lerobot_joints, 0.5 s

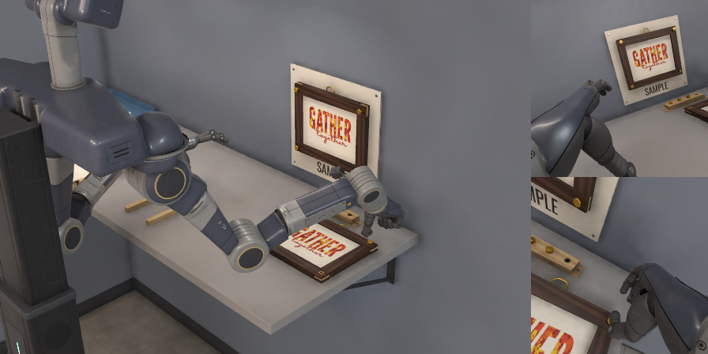R joints 9 42 14 63 15 -70 -20, 655 -288 966, 4 20 -98, 100 0 4, 19, tips 16 22 111, 17 68 108, 6 44 74, -10 40 66, -21 39 59. L joints 25 -4 -5 108 60 -51 -36, 509 180 1033, 52 -48 -71, -81 0 -59, 96, tips 15 36 106, 21 -129 107, 4 -130 108, -12 -131 104, -31 -125 83. Torso joints 689. Base. Camera -627 -1315 1964, 59 66 -46, 74 -68 -3
{"right_j1.pos": 8.9, "right_j2.pos": 42.0, "right_j3.pos": 14.4, "right_j4.pos": 62.7, "right_j5.pos": 14.7, "right_j6.pos": -70.5, "right_j7.pos": -19.9, "right_grip.pos": 19, "right_thumb_x.pos": 16.0, "right_thumb_y.pos": 22.0, "right_thumb_z.pos": 111.2, "right_index_x.pos": 17.2, "right_index_y.pos": 67.5, "right_index_z.pos": 107.8, "right_middle_x.pos": 6.3, "right_middle_y.pos": 43.7, "right_middle_z.pos": 74.1, "right_ring_x.pos": -10.2, "right_ring_y.pos": 40.0, "right_ring_z.pos": 65.7, "right_little_x.pos": -21.2, "right_little_y.pos": 39.4, "right_little_z.pos": 59.3, "left_j1.pos": 24.7, "left_j2.pos": -3.6, "left_j3.pos": -4.7, "left_j4.pos": 108.5, "left_j5.pos": 60.3, "left_j6.pos": -50.5, "left_j7.pos": -36.0, "left_grip.pos": 100, "left_thumb_x.pos": 14.9, "left_thumb_y.pos": 36.5, "left_thumb_z.pos": 106.2, "left_index_x.pos": 21.3, "left_index_y.pos": -129.5, "left_index_z.pos": 107.2, "left_middle_x.pos": 4.0, "left_middle_y.pos": -130.3, "left_middle_z.pos": 108.5, "left_ring_x.pos": -12.5, "left_ring_y.pos": -131.1, "left_ring_z.pos": 104.3, "left_little_x.pos": -30.6, "left_little_y.pos": -124.7, "left_little_z.pos": 83.3, "t1.pos": 688.8, "forward.pos": 0.0, "left.pos": 0.0, "turn_left.pos": 0.0}

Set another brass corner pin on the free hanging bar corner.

{"right_j1.pos": -1.2, "right_j2.pos": 37.8, "right_j3.pos": 12.5, "right_j4.pos": 68.9, "right_j5.pos": 12.6, "right_j6.pos": -60.3, "right_j7.pos": -10.9, "right_grip.pos": 15, "right_thumb_x.pos": 17.4, "right_thumb_y.pos": 26.1, "right_thumb_z.pos": 106.1, "right_index_x.pos": 16.9, "right_index_y.pos": 67.7, "right_index_z.pos": 107.7, "right_middle_x.pos": 6.3, "right_middle_y.pos": 43.9, "right_middle_z.pos": 73.9, "right_ring_x.pos": -10.3, "right_ring_y.pos": 39.9, "right_ring_z.pos": 65.7, "right_little_x.pos": -20.8, "right_little_y.pos": 39.5, "right_little_z.pos": 59.4, "left_j1.pos": 24.7, "left_j2.pos": -3.7, "left_j3.pos": -4.7, "left_j4.pos": 108.4, "left_j5.pos": 60.3, "left_j6.pos": -50.5, "left_j7.pos": -36.1, "left_grip.pos": 100, "left_thumb_x.pos": 14.8, "left_thumb_y.pos": 37.1, "left_thumb_z.pos": 105.5, "left_index_x.pos": 21.4, "left_index_y.pos": -129.6, "left_index_z.pos": 107.1, "left_middle_x.pos": 4.0, "left_middle_y.pos": -130.5, "left_middle_z.pos": 108.4, "left_ring_x.pos": -12.4, "left_ring_y.pos": -131.1, "left_ring_z.pos": 104.3, "left_little_x.pos": -30.3, "left_little_y.pos": -124.0, "left_little_z.pos": 83.9, "t1.pos": 689.2, "forward.pos": -0.1, "left.pos": 0.0, "turn_left.pos": 0.0}
